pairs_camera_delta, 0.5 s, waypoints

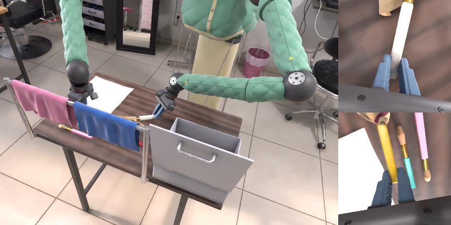R -388 -18 1107, -16 68 71, -39 62 -68, 11. L -65 12 1229, -52 75 40, -47 -65 60, 15. Camera 1653, 10 -72 -69

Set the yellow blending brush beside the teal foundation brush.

R: position x=-8 y=-2 z=-2 rotation rx=-0.1 ry=+0.2 rz=+0.4 grip=-11 | L: position x=+1 y=+0 z=+0 rotation rx=+0.0 ry=+0.0 rz=-0.1 grip=-7
